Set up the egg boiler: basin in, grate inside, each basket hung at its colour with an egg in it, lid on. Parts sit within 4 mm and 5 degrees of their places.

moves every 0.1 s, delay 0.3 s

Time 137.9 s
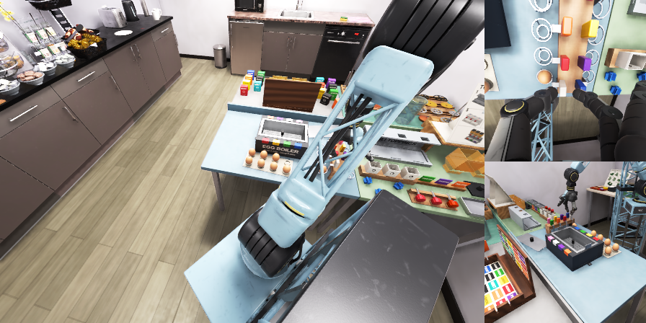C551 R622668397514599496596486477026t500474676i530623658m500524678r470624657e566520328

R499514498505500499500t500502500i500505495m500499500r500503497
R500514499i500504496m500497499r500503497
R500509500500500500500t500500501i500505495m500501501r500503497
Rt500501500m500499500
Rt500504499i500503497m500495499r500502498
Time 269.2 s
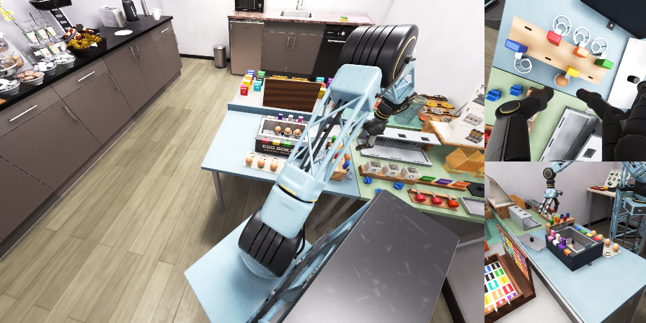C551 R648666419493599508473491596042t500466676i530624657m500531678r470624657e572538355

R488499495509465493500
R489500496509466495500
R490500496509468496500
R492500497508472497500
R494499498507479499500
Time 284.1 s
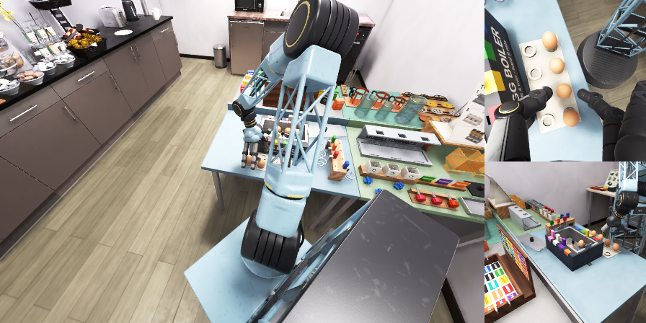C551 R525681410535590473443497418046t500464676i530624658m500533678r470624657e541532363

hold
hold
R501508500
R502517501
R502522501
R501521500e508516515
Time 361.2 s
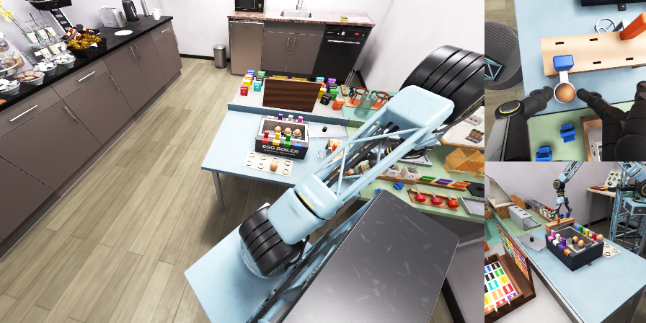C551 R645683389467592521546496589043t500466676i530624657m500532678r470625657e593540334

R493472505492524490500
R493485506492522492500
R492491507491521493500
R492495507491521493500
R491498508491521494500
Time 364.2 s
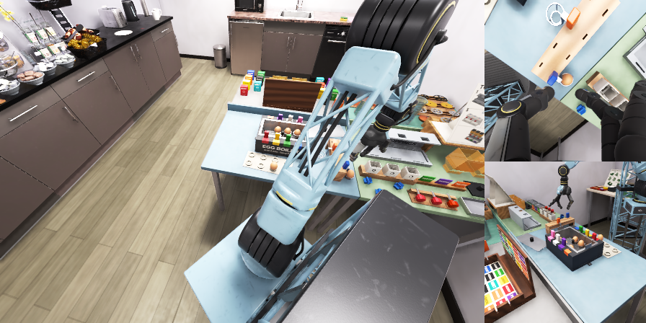C551 R643664392495600506585501553039t500467676i530622659m500530678r470622659e568525338

R507536496506472512500
R506543497505474512500
R503540500504479511500
R501530501502485508500
R500515500501493503500
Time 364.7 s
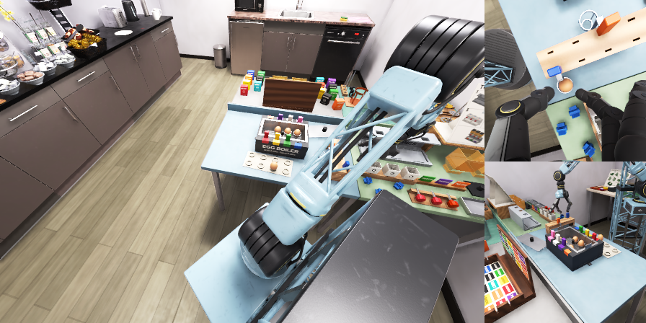C551 R646681390470595508548508588039t500468676i530622659m500530678r470622659e591538335

R500505499501498500500
hold
hold
hold
hold
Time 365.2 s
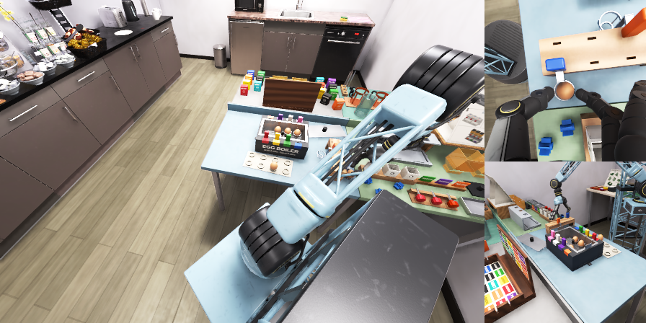C551 R646687390465593506538508592039t500468676i530622659m500530678r470622659e599546337

R500505500500498501500
R500511501500496501500
R500515501500496500500
R500513501
R500507500500500500500
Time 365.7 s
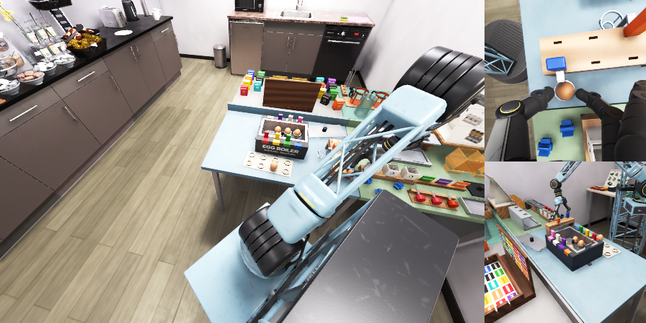C551 R646689390464593505535509593039t500468676i530622659m500530678r470622659e600548338

hold
hold
hold
R500500500
hold
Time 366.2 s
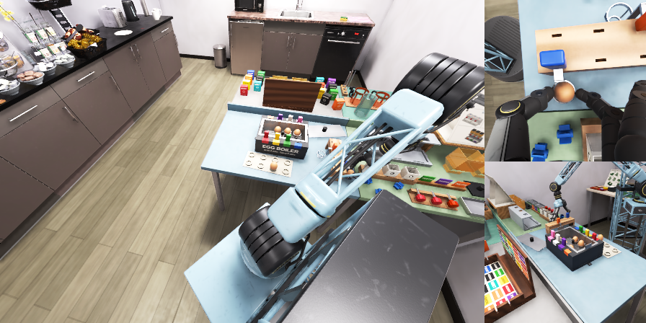C551 R646693390464593505534509594039t500468676i530622659m500530678r470622659e601550339

hold
Rt500503500i500502498m500496500r500502498
Rt500504500m500495500
Rm500495500
Rt500504500i500503497m500495500
Rt500501500m500497499
Rt500503499i500502498m500493498r500501499
Rt500506498i500498502m500489496r500497502
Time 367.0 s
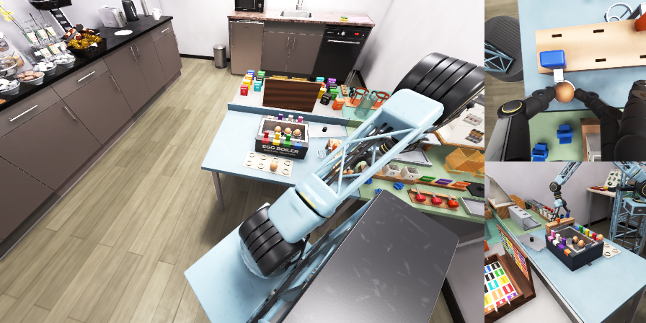C551 R646693390464593505534509594032t500471676i530621660m500526679r470621660e602550339

Rt500507498i500494505m500488496r500493505
Rt500508498i500492506m500488496r500492506
R499499499502500499500i500492506r500495504
R499498498505500497500i500493505m500489497r500498501e494490495
R498497496509500495500i500494504e489485492
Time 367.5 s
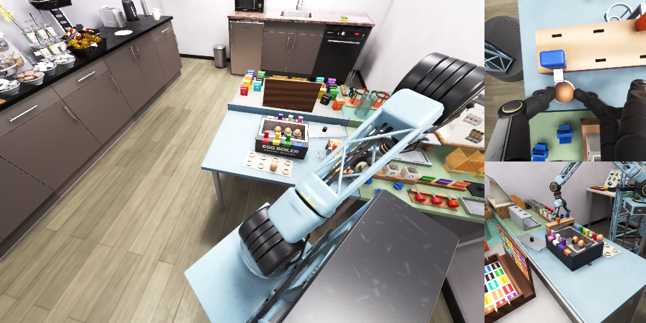C551 R646693390464593505534508594030t500471676i530614666m500524678r470609669e602550339

R497498496512500494500e489482488
R498499495514500493500i500496502r500496502e491483484
R499500496511500495500i500497502r500494504e494488488
Ri500496502r500493504e496495498
R500501500501499499500i500496502r500495503
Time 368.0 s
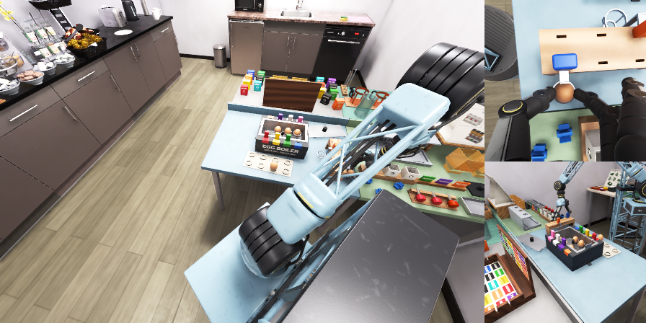C551 R645692389472594521534489593030t500471676i530607671m500525678r470608670e597542333

R500501500500496500500
R500501500500495500500i500497502r500498501
Ri500496502
R499500500500504500500
R499500499500512500500i500499500r500499500
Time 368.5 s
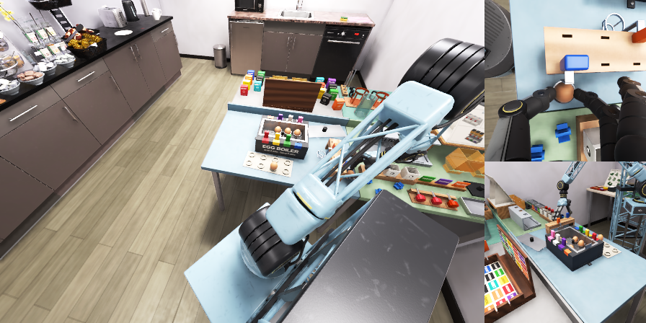C551 R645693389473593524529484594030t500471676i530601674m500525678r470600674e597542333

R499500499500513500500i500499500
hold
R500501500500499500500i500497501r500497501
R500500501500493500500
R500500500500492500500
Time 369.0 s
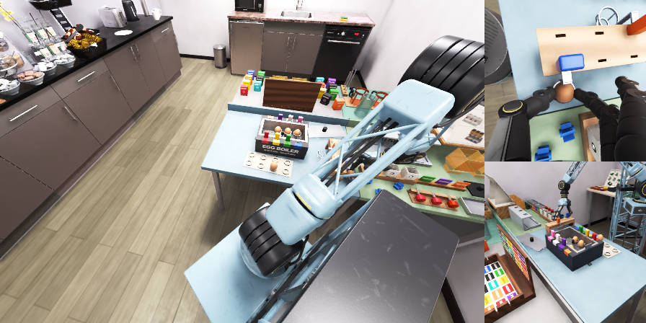C551 R645693389476593527541484590030t500472676i530598675m500525678r470599675e596540332

R500500500i500498501r500498501
R500499500
hold
hold
hold
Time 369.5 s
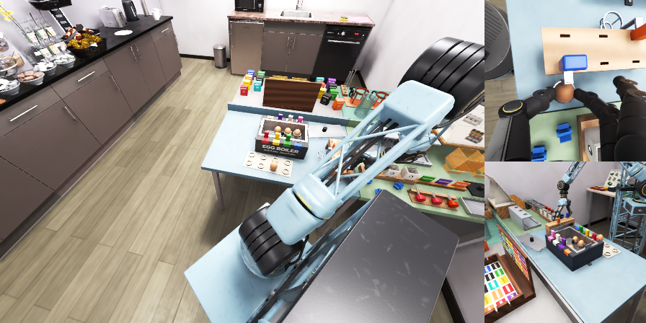C551 R645692389474593526534484593030t500472676i530595676m500525678r470595676e597541333

Rt500504499m500494498
Rt500499500m500499500
Rm500501500
Rt500499500
Rt500499500m500501500
Rt500499500m500501500
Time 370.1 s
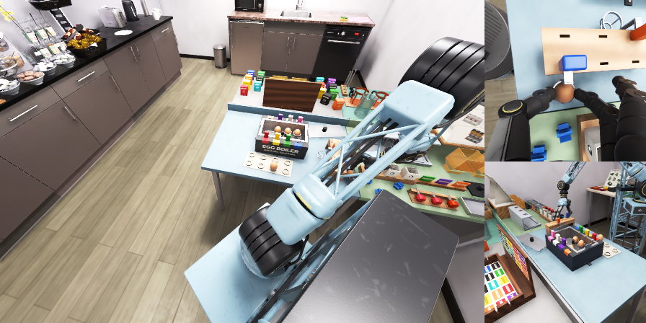C551 R645692389474593526534484593032t500470676i530594677m500526678r470595676e596541333

Rt500495500m500504500
Rt500496500m500504500
Rt500497500i500507496m500504500r500507497
R500500500i500517491r500517491
R500496500i500520489r500520488
R500488500i500519488r500520486
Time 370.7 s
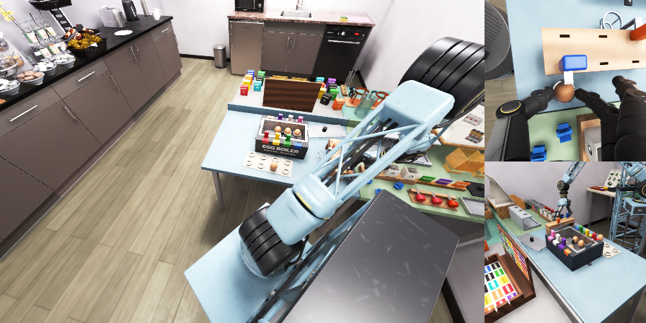C551 R645692389474593526534484593041t500466676i530595676m500530678r470596676e596541333

R499479500500502499500i500514489
R499471500499507497500i500510492r500510492
R498462500497514495500i500507494
R497454500495521493500
R496456502494525492500
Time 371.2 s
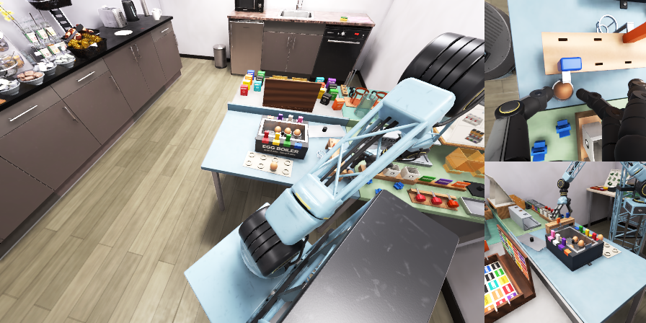C551 R645686389476594526536484592042t500466676i530619662m500531678r470620661e591536331

R494468504493524492500i500503497r500501499
R494479505493523493500
R493487506492522494500e470492511
R493493506492521495500e479496511
R493498507492520496500e483499513
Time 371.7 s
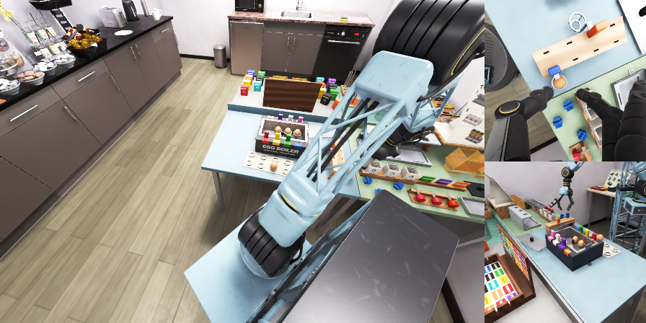C551 R644666390498598522568485572042t500466676i530622660m500531678r470624657e567522333

R492500508492520496500e486502516
R492501508491521497500e484505522
R492500507491522497500e483509528
R491501510489524498500
R490501510488528499500
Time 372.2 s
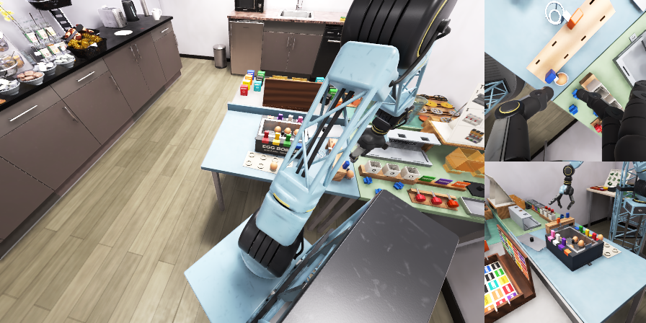C551 R640663393512599506590486542042t500466676i530622659m500531678r470624657e557522340

R491503511488528500500
R492504509488526501500e497524535
R495506506491521502500e505521526
R498508504494514502500e507517519
R499507502497507501500e505511511
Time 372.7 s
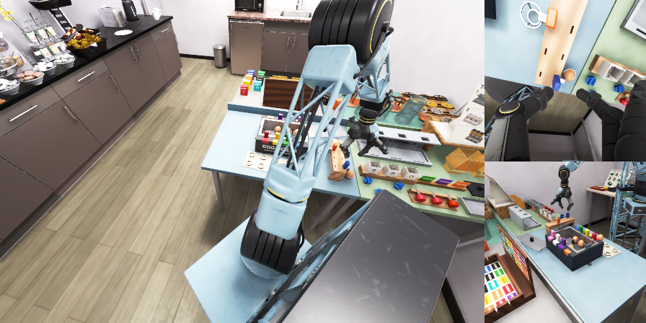C551 R635664397509597478599489493042t500466676i530622659m500531678r470625657e550531359

hold
hold
R500499499500500500500
hold
hold
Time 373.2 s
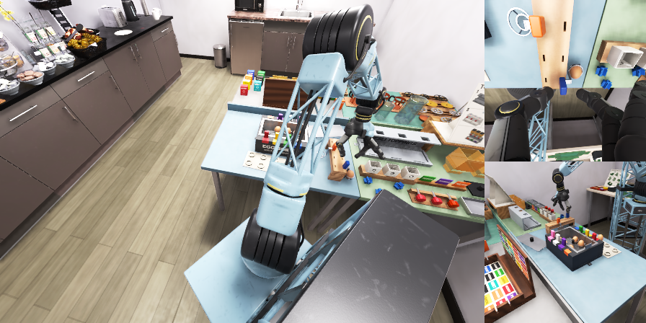C551 R634666398504596471597490480042t500466676i530623659m500531678r470625657e552536364

R501492499502494500500i500502498m500499500
R502485497504488500500t500503500i500501499m500494499r500498501
R504484493507480500500t500501500i500502498m500499500r500501500
R507489491510473500500t500503499m500496499r500500501
R509494490511470501500t500501500i500504496m500502500r500502499
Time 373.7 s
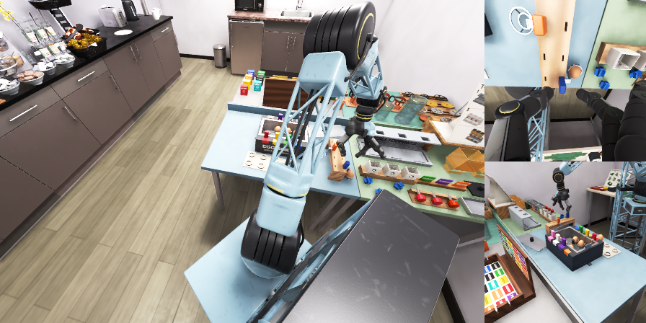C551 R635663398506596474599490488041t500466676i530622660m500530678r470624657e551532360

R510497488510470502500
R510500489509472504500
R509502491509475505500i500505496
R509503491508476505500
R508509492507476505500i500503497
